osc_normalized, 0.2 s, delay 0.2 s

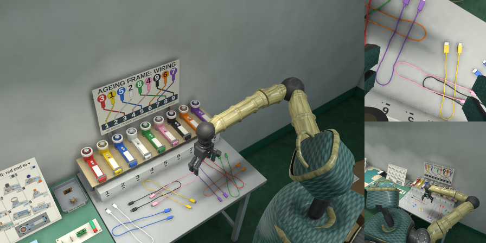R 594 -113 225, -1 1 -100, 2 100 1, 112. Camera -10 711 1464, 49 -54 -68, -73 -68 2

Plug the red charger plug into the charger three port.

[0.183, -0.284, -0.104, -0.016, -0.002, -0.011, -1.00]
